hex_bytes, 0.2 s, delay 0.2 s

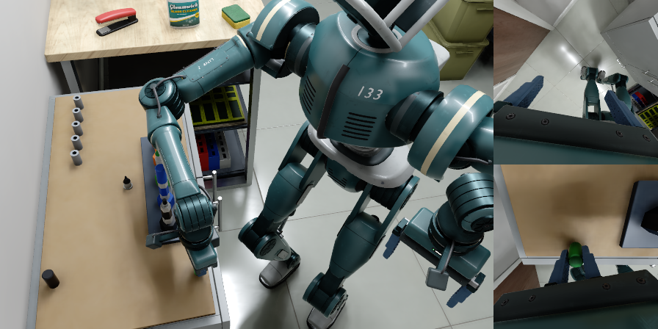R -69 899 454, 0 100 0, -43 0 90, 23. L 315 662 326, 0 100 0, -71 0 70, 110. Base. Camera 939, 3 77 64, 100 -4 0

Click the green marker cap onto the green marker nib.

7B387F70A7FF800768FFF800800800800800800000800800800
